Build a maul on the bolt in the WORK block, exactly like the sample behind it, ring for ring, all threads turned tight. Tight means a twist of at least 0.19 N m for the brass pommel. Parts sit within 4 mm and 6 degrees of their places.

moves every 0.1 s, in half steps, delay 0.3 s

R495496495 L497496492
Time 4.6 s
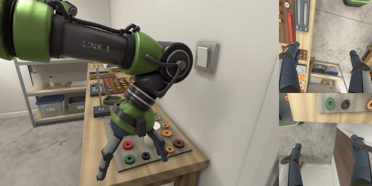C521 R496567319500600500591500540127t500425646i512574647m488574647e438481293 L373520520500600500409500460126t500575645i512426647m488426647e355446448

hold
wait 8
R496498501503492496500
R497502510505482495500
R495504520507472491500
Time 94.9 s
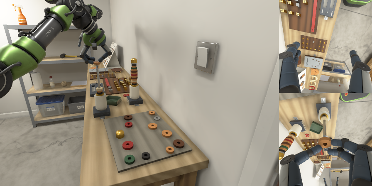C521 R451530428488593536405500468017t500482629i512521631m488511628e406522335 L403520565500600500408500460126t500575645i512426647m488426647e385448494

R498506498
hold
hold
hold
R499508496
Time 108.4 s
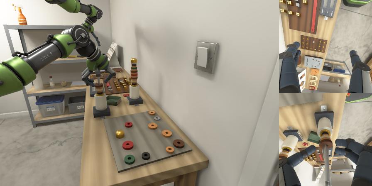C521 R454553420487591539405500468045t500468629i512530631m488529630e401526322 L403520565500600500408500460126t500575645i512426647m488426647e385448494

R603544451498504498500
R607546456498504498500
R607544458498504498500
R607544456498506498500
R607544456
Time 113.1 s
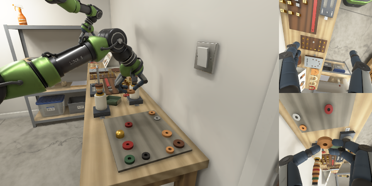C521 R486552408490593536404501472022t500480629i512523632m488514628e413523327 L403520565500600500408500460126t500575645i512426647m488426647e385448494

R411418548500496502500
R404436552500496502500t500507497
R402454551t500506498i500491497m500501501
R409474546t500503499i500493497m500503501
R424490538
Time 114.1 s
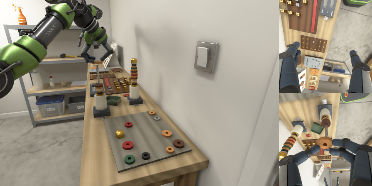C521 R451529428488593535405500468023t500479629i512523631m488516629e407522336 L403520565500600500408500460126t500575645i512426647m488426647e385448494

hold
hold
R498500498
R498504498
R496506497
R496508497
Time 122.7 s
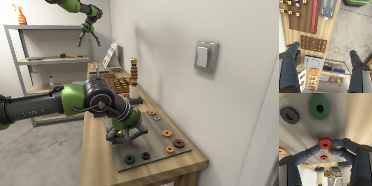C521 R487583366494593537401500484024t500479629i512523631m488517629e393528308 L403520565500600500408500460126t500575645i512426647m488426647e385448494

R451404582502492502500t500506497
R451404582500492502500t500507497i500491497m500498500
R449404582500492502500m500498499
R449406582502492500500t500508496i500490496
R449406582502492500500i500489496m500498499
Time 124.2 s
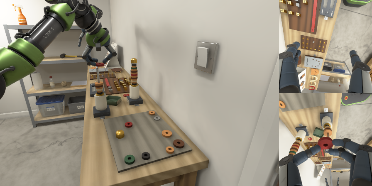C521 R455529422488593536405500469022t500480629i512524632m488514628e407523334 L403520565500600500408500460126t500575645i512426647m488426647e385448494

hold
R499502496502500500500
hold
hold
hold
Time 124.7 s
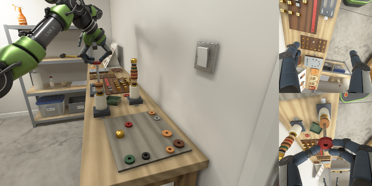C521 R451530428488593535405500468022t500480628i512524632m488514628e407522336 L403520565500600500408500460126t500575645i512426647m488426647e385448494

R500502498
R501504496
R501508496
R501508496
R499508496t500507497i500488495
R498506498
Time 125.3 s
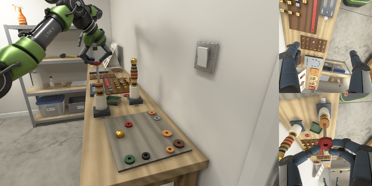C521 R451531428488593536405500468022t500480628i512524632m488514628e406522335 L403520565500600500408500460126t500575645i512426647m488426647e385448494

R498504498
hold
hold
hold
R499510496
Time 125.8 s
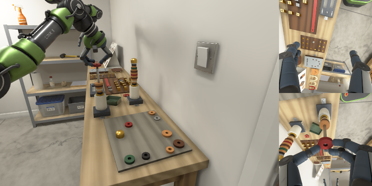C521 R451532428488593536405500468022t500480629i512524632m488514628e406523334 L403520565500600500408500460126t500575645i512426647m488426647e385448494

R499522496502500500500
R499546496504500501500
R499566496
R499576496504500503500
R501574496504500503500
R501558496
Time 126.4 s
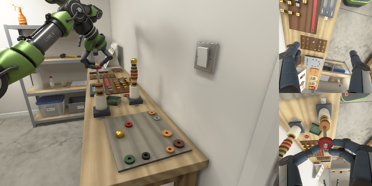C521 R451537428488592537405500468022t500480629i512524632m488514628e404524331 L403520565500600500408500460126t500575645i512426647m488426647e385448494

R498542498
R498522498
hold
hold
hold
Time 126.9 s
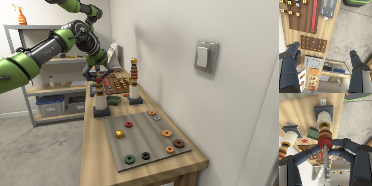C521 R451551428487591538405500468022t500480629i512524632m488514628e403525327 L403520565500600500408500460126t500575645i512426647m488426647e385448494

Rt500504499i500494498
Rt500501500i500499500
Rt500498500i500502500m500502500
Rt500497500i500503500m500503500
Rt500495500i500505500m500505500
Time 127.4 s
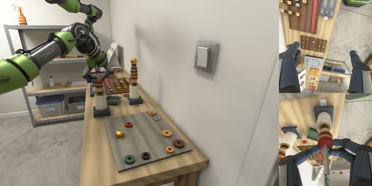C521 R451552428487591538405500468022t500480629i512524632m488514628e403525327 L403520565500600500408500460126t500575645i512426647m488426647e385448494

Rt500492500i500508499m500512501
Rt500492500i500505499m500513502
Ri500502499
hold
Rm500503501
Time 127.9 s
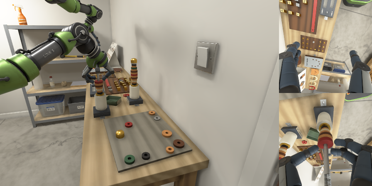C521 R451552428487591538405500468038t500472629i512531631m488523629e403525327 L403520565500600500408500460126t500575645i512426647m488426647e385448494

hold
hold
R499492494
R502484486
R511480465
R523484436
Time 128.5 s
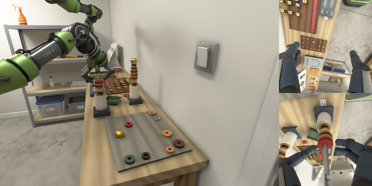C521 R451551428487591538405500468044t500469629i512531631m488529630e403525327 L403520565500600500408500460126t500575645i512426647m488426647e385448494

R544496417498506500500
R569514410494514497500
R588528419492522497500
R600538431488526496500
R607544440486528496500
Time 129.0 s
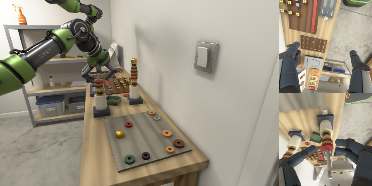C521 R458550415488592538404500471044t500469629i512531631m488530630e401526321 L403520565500600500408500460126t500575645i512426647m488426647e385448494

R609544442486530496500
R609546442486530496500
R609546440486532496500
R609546440486530496500
R609544442486530496500
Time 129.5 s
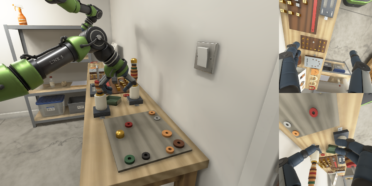C521 R482559402497595531400500491044t500469629i512531631m488530630e406525322 L403520565500600500408500460126t500575645i512426647m488426647e385448494

R609544442486530496500
R608544444487530494500
R609546442487530494500
R606546444486530496500
R596548448488526496500
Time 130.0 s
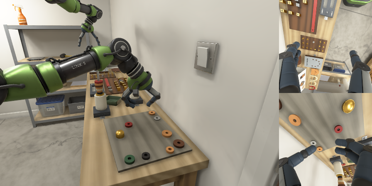C521 R506569389505598521401502514044t500469629i512531631m488530630e417522327 L403520565500600500408500460126t500575645i512426647m488426647e385448494

R576548458492518497500
R550544470
R524532483498504498500
R507520493
hold
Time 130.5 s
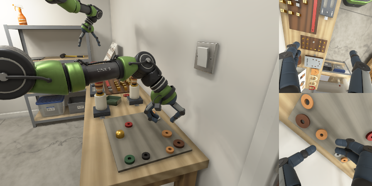C521 R525580379509599512405505530044t500469629i512531631m488530630e430516331 L403520565500600500408500460126t500575645i512426647m488426647e385448494

hold
hold
hold
R499508496
R497516495
R497530495
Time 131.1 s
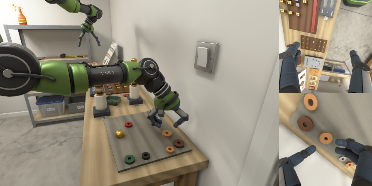C521 R526583379510599512405506530044t500469629i512531631m488530630e431516332 L403520565500600500408500460126t500575645i512426647m488426647e385448494

R497536495
R497534495
R498524498
R498512498
hold
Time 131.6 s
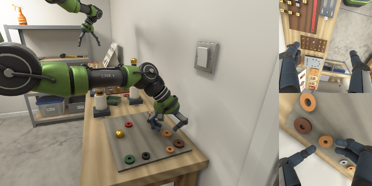C521 R526589378510599512405506530044t500469629i512531631m488530630e432515332 L403520565500600500408500460126t500575645i512426647m488426647e385448494

hold
hold
hold
Rt500504500i500496500m500496500
Rt500512500i500488500m500488500
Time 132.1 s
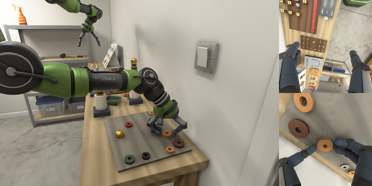C521 R526591378510599512405506530044t500469629i512531631m488530630e432515332 L403520565500600500408500460126t500575645i512426647m488426647e385448494

Ri500488500
Ri500492500m500493500
Rt500501499i500499499m500499499
Rt500501498i500500498
Rt500505498i500495498m500495498
R498488498t500506498
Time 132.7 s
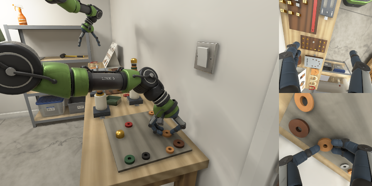C521 R526590379510599512405506530026t500478629i512521631m488521631e432515332 L403520565500600500408500460126t500575645i512426647m488426647e385448494

R494472499m500494498
R481446509500496500500t500507497i500494498
R463426521500490500500t500508497m500494498
R439414536500482500500t500509496
R423412544500476500500i500493497m500493497
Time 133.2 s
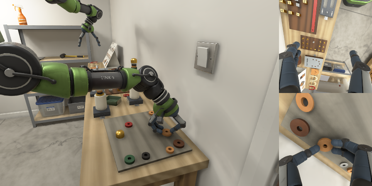C521 R524585380510599512405506529026t500478629i512521631m488521631e430516332 L403520565500600500408500460126t500575645i512426647m488426647e385448494

R412416551500474500500
R410418554500474500500t500510495i500492497m500492497
R410418554500474502500
R410416554500474502500t500511494i500492496m500491496
R410416554500474502500
